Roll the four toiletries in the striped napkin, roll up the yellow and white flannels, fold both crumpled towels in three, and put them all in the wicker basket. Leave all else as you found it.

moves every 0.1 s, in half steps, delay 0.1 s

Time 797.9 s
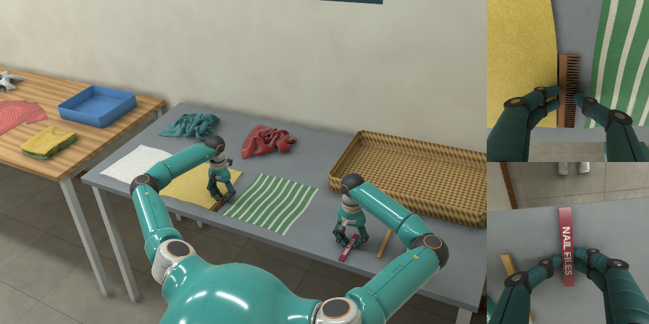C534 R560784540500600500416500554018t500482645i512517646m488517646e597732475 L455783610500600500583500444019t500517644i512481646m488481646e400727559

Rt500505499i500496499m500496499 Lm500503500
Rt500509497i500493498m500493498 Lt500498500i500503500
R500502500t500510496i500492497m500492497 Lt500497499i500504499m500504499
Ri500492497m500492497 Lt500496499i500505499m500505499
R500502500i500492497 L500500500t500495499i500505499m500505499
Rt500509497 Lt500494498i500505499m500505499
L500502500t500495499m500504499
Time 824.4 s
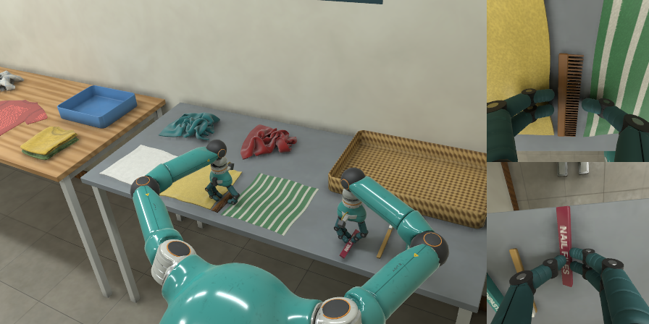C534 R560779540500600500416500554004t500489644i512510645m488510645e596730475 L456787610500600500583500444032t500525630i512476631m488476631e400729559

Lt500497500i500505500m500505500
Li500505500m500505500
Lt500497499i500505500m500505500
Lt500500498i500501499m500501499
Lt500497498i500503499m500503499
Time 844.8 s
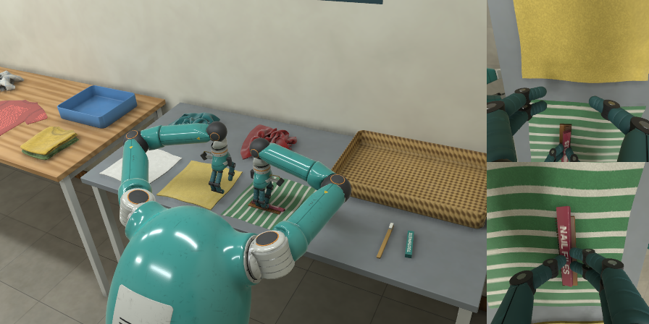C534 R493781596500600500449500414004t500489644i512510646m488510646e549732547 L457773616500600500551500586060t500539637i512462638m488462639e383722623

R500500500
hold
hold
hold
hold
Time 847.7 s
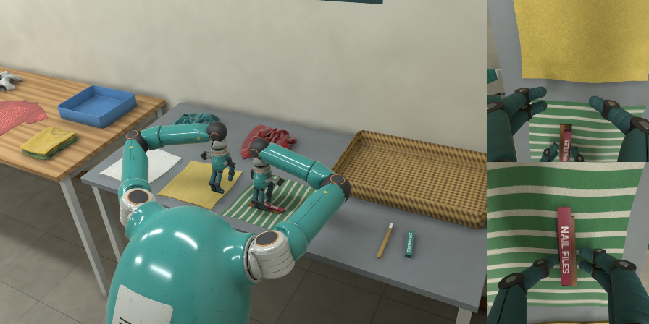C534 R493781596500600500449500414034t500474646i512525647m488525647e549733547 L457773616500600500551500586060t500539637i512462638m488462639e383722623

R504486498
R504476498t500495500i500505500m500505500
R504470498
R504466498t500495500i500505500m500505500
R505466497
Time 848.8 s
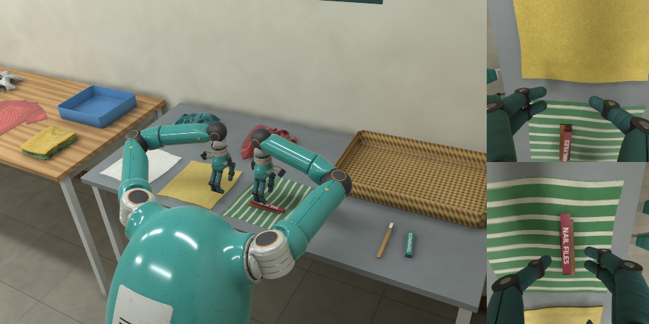C534 R494771595500600500450500414049t500466646i512533647m488533647e549728546 L457773616500600500551500586060t500539637i512462638m488462639e383722623

Rt500489502i500511502m500511502
Rt500475504i500525503m500525503
Rt500465501i500531501m500531501
Rt500470498i500528499m500528499
Ri500519497m500520497
Rt500491497i500511497m500511497
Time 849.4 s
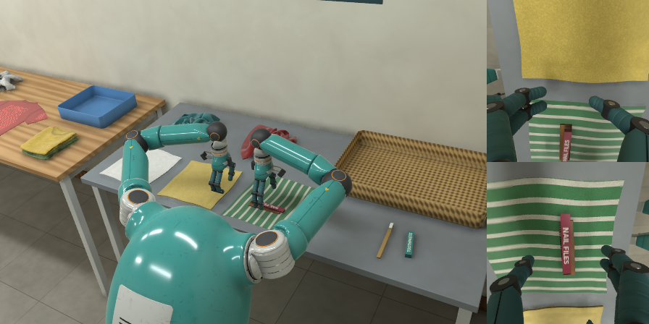C534 R494771595500600500450500414119t500430648i512566649m488566649e549728546 L457773616500600500551500586060t500539637i512462638m488462639e383722623

hold
Rt500498499
R505500497500502500500t500502500i500499500m500499500
R516500491500508500500t500506502i500495502m500496502
R532500483500516500500t500503500i500499500m500499500
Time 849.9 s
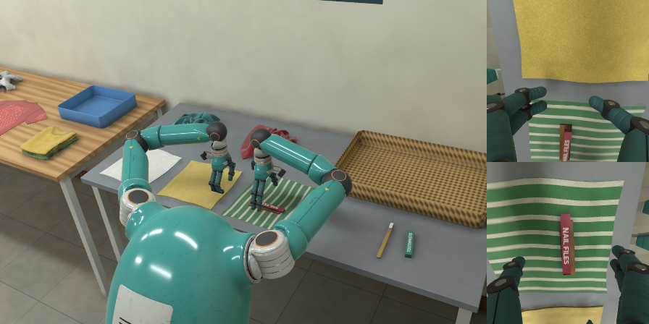C534 R495771595500600500449500414126t500426646i512573646m488573647e550728545 L457773616500600500551500586060t500539637i512462638m488462639e383722623

R547500474500522500500t500503501i500497501m500497501
R556500470500526500500t500500499i500499499m500500499
R557502467500526500500t500503499i500496499m500497499
R555500468500526500500m500497499
R556500470498526501500t500503500i500496500m500496500e537492450
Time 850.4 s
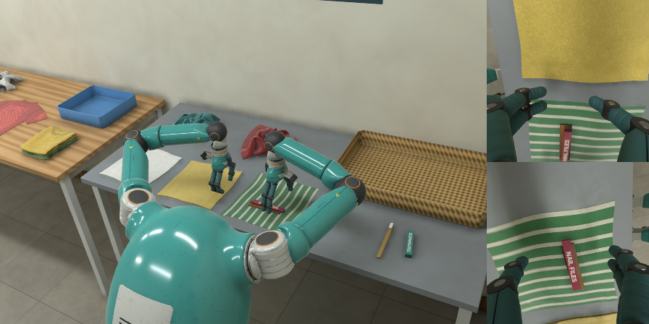C534 R508771588500600500432500427120t500431646i512568647m488569647e561728534 L457773616500600500551500586060t500539637i512462638m488462639e383722623

R558500469498528501500t500503500i500495500m500496500
R558500469500528500500t500503500i500495500m500495500
R555500468500526500500t500509500i500495500
R556500470500526500500t500503500i500495500m500496500
R558500469500528500500t500508500i500495500m500496500
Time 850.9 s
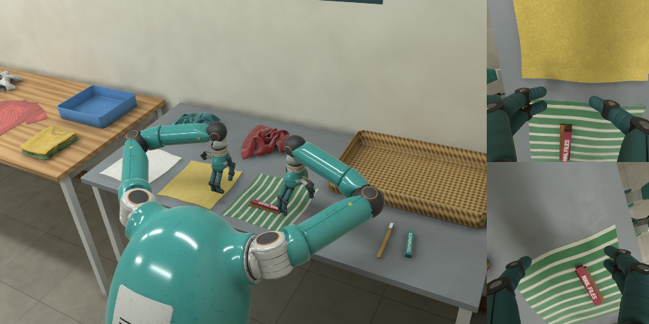C534 R524771579499600500415500447106t500438646i512561647m488562647e570727519 L457773616500600500551500586060t500539637i512462638m488462639e383722623

R558500469500528500500i500495500m500496500
R555502468497526499500t500508500i500495500m500490500
R555500468497526499500i500495500m500496500
R556500470500528500500t500506500i500495500m500491500
R558500469500528500500i500495500m500496500
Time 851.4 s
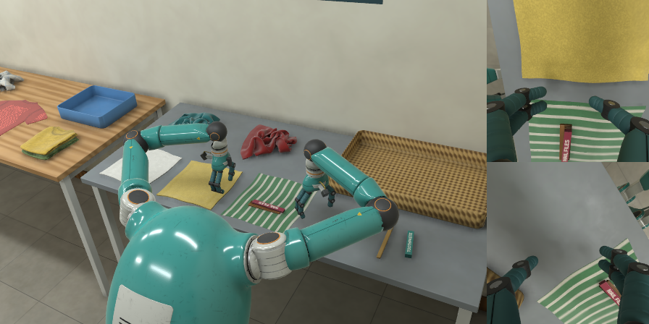C534 R539771571500600500405500470090t500447646i512554646m488554647e575726504 L457773616500600500551500586060t500539637i512462638m488462639e383722623

R558500469500526500500t500506500i500495500m500496500e510486442
R556500470500526500500i500495500m500496500e508486443
R556500470500528500500t500507497i500495500m500496500e505488447
R556500470500528500500t500505497i500495500m500496500e503488451
R556500470500526500500t500505495i500495498m500495499
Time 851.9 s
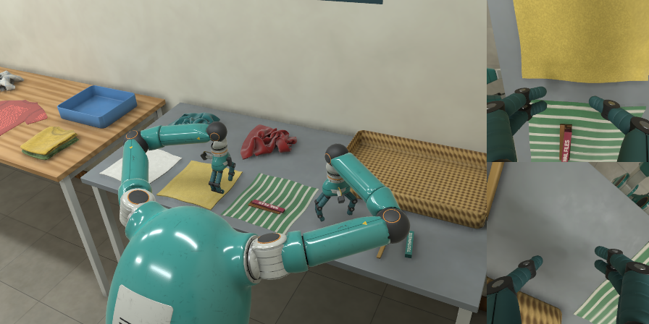C534 R555771562499600500400499496075t500455645i512547646m488548647e577723489 L457772616500600500551500586060t500539637i512462638m488462639e383722623

R557502467500526500500t500501499i500495496m500495498
R557500467500528500500t500504494i500494493m500491491
R556498470500528500500t500505493i500495493m500495493
R556500470500528500500i500496493m500496493
R558500469499526498500t500503496i500496493m500496493
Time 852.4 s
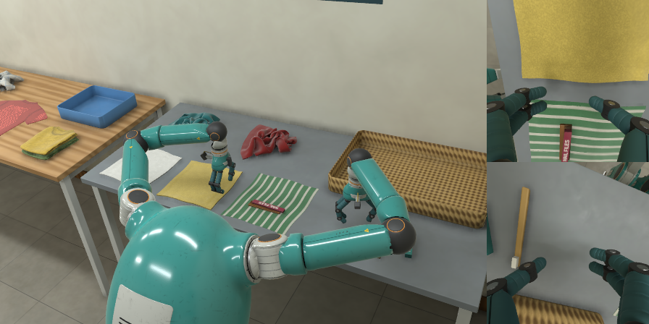C534 R570771553499600501402499521059t500462637i512538639m488538639e576720477 L457773616500600500551500586060t500539637i512462638m488462639e383722623

R558500469499526498500t500506493i500496493m500495493
R556500470500528500500t500502498i500495495m500495494
R553502471500526500500t500496505i500495497m500496496
R544508476500522500500t500492509i500495499m500496498
R532514483500516500500m500496499
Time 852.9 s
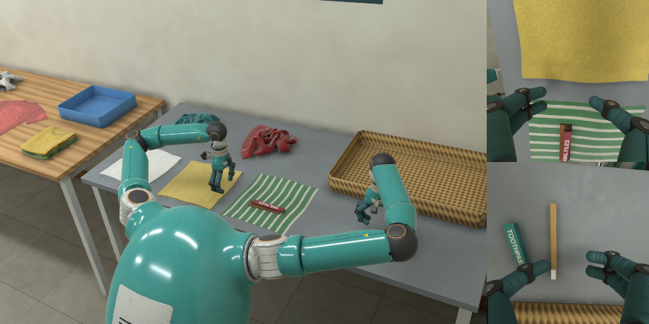C534 R585772545500600500410500544050t500464635i512531631m488531631e575718470 L457773616500600500551500586060t500539637i512462638m488462639e383722623

R516518491500508500500t500497503i500495500m500495500
R507520496i500495500m500495500
R502522499i500495500m500495500
R500520500i500495500m500495500
R500516500t500503499i500499500m500499500
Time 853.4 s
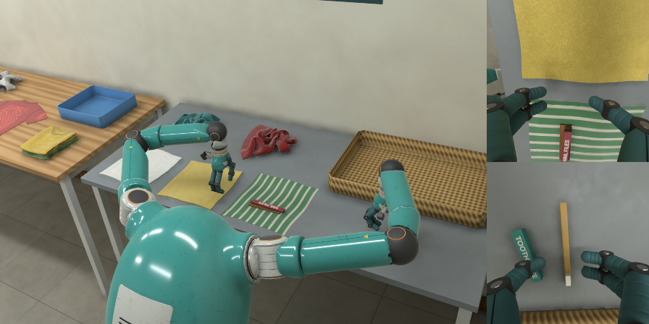C534 R588777543500600500413499549048t500459640i512524631m488524631e575719469 L457773616500600500551500586060t500539637i512462638m488462639e383722623

R500510500t500510492i500498499m500499499
Rt500512490i500498500m500498500
Rt500515491
R500500500t500511495
Rt500505498
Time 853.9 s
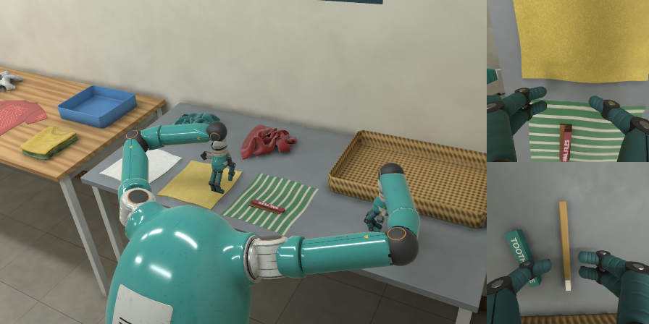C534 R588779543500600500413499549031t500473630i512521631m488521630e575719469 L457773616500600500551500586060t500539637i512462638m488462639e383722623

Rt500502500
Rt500498500i500499500m500499500
Rt500501499i500497499m500497499
Rt500501500i500499500m500499500
R500502500t500502500i500501500
R500506500
R500510500i500501500m500501500
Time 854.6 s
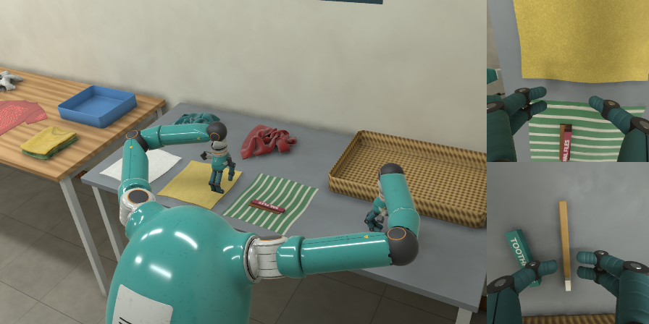C534 R588780543500600500413499549025t500478629i512520631m488520630e575719469 L457773616500600500551500586060t500539637i512462638m488462639e383722623

R500514500
R502516499
R502518499
R500518500
R499518498499500498500
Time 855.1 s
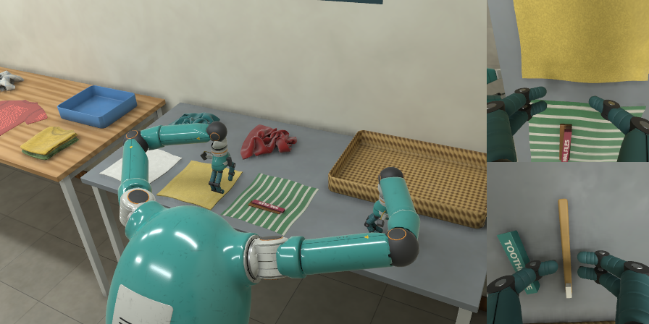C534 R589784543500600500413500549025t500478629i512520631m488520630e575720469 L457773616500600500551500586060t500539637i512462638m488462639e383722623

R500516500
R500512500
R500508500
hold
hold
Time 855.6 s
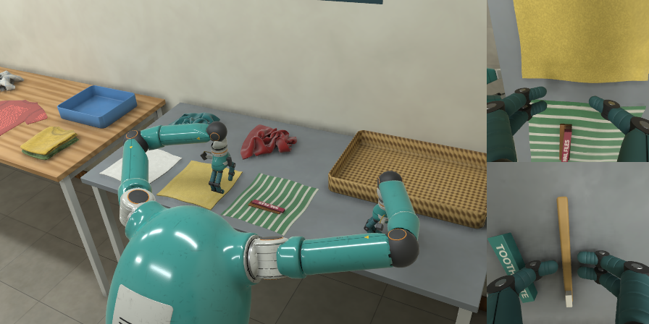C534 R589787543500600500413500549025t500478629i512520631m488520630e575720469 L457773616500600500551500586060t500539637i512462638m488462639e383722623

R500500500
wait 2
R500502500
R500504500
R500504500
R500504500
R500504500
hold
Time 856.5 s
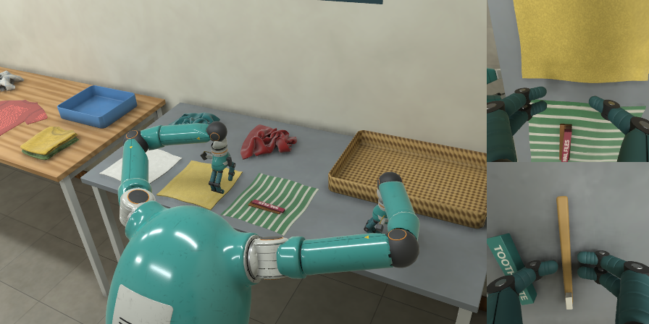C534 R589788543500600500413500549025t500478629i512520631m488520630e575721469 L457773616500600500551500586060t500539637i512462638m488462639e383722623

hold
hold
Rt500505500i500495500m500495500
hold
Rt500505500i500495500
Rt500503500i500495500m500495500
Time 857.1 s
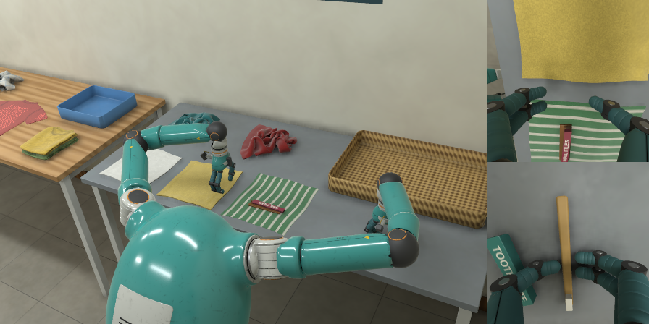C534 R589788543500600500413500549017t500483629i512516631m488516630e575721469 L457773616500600500551500586060t500539637i512462638m488462639e383722623

Rt500503500i500495500m500495500
Rt500503500i500495500
Rt500503500i500495500m500495500
R500502500t500499500i500499500m500495500
Rt500500499i500499499m500499500
R500504500t500503498i500498498m500499499
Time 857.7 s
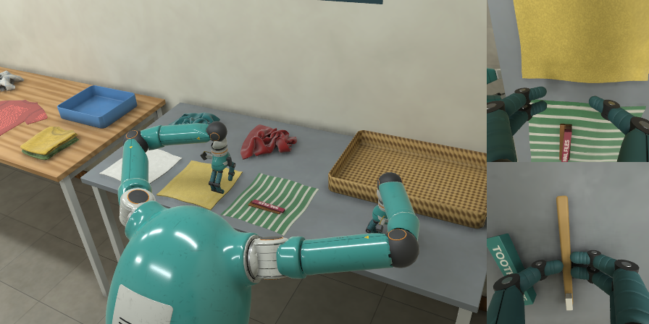C534 R588788543500600500413500549010t500484630i512511631m488510631e575721469 L457773616500600500551500586060t500539637i512462638m488462639e383722623

hold
R500504500t500504499i500497499m500498499
hold
hold
R500504500
hold
hold
R500502500
hold
R500504500
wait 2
R500500500
R500496500
R500490500
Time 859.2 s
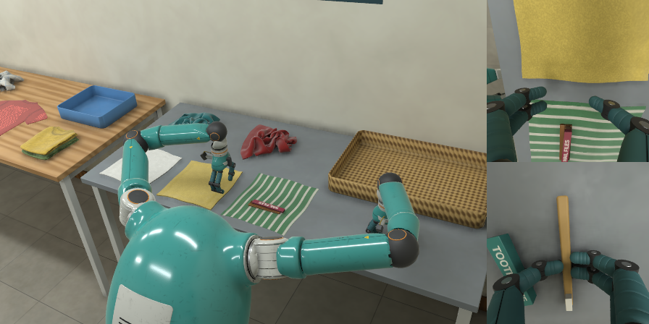C534 R589788543500600500413500549008t500485629i512511631m488511630e575721469 L457773616500600500551500586060t500539637i512462638m488462639e383722623

R500484500
R500482500
R500482500
R500482500
R500482500t500504498i500497499m500497499
